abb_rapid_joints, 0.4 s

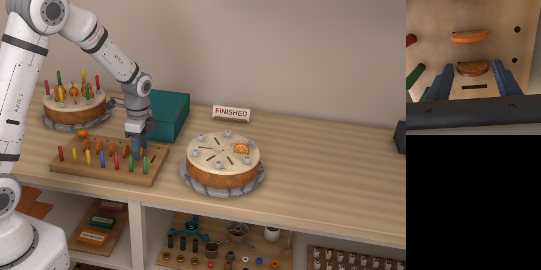R joints 13 24 116 0 40 -114, 513 -105 50, 0 0 -100, 98 20 -1, 55. Torso joints 472. Base. Camera -398 -674 752, 80 32 -52, 39 -92 4
MoveAbsJ [13.0,24.1,115.7,-0.4,40.4,-114.4], vmax, fine, tool0;
g_MoveTo 54.7;
Set_torso [472.1];
Set_base [0.0,0.0,0.0];

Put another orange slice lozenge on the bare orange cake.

MoveAbsJ [13.0,24.8,116.0,-0.4,39.3,-114.4], vmax, fine, tool0;
